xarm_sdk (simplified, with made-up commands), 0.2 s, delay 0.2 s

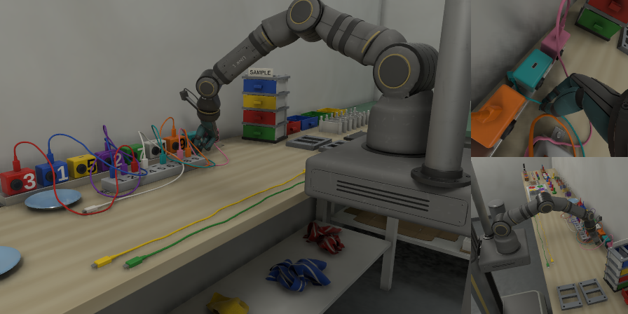R 632 19 19, 31 43 -85, 0 -89 -45, 0, tips 14 32 105, 15 44 106, 5 37 56. Base. Camera -209 860 326, 61 -74 -26, -77 -64 0
arm.set_servo_cartesian([632.0, 19.4, 19.3, -151.9, -16.2, -8.7])
arm.set_gripper_position(0)
arm.move_thumb(13.5, 31.7, 104.9)
arm.move_index(14.7, 43.8, 105.7)
arm.move_middle(5.3, 36.7, 56.4)
base.move(0.0, 0.0, 0.0)

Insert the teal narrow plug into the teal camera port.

arm.set_servo_cartesian([632.8, 18.4, 29.9, -151.9, -16.2, -8.7])
arm.move_thumb(13.9, 42.2, 101.2)
arm.move_index(16.1, 33.8, 101.9)
arm.move_middle(5.4, 37.7, 53.1)
